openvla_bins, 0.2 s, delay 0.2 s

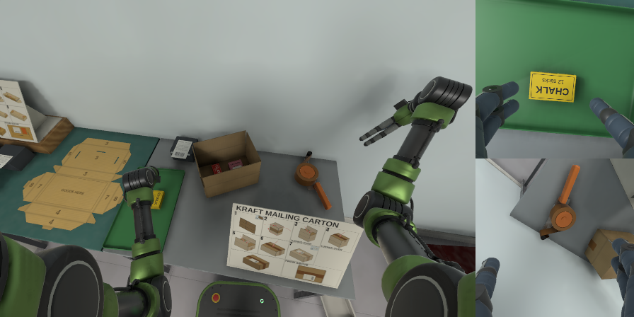R 496 -90 745, -36 43 83, -76 37 -52, 126, tips 0 -75 146, 12 74 147, -12 74 147. L -371 140 895, -23 56 80, 8 -81 59, 83, tips 0 50 145, 12 -50 147, -12 -50 147. Base. Camera 908, 0 -59 -81

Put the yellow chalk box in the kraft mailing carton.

128 128 128 128 128 128 255 128 128 128 128 128 128 128 128 128 128 128 128 128 128 128 168 128 128 128 128 128 128 128 128 128 128 128 128
